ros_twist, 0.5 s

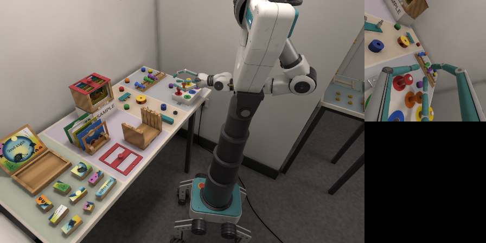R 308 -402 915, 92 -29 -28, -14 -88 46, 36, tips 0 -24 200, 21 12 200, -21 12 199. Base. Camera 180 680 1595, 5 -74 -68, -99 -11 4

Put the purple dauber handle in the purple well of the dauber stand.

twist: {linear: {x: 0.142, y: -0.121, z: -0.036}, angular: {x: 0.15, y: 0.42, z: -0.03}}
gripper: {position: 0.036}
thumb: {thumb_x: 0.000, thumb_y: 0.000, thumb_z: 0.000}
index: {index_x: 0.000, index_y: 0.000, index_z: 0.000}
middle: {middle_x: 0.000, middle_y: 0.000, middle_z: 0.000}
cmd_vel: {linear: {x: 0.000, y: 0.000}, angular: {z: 0.000}}
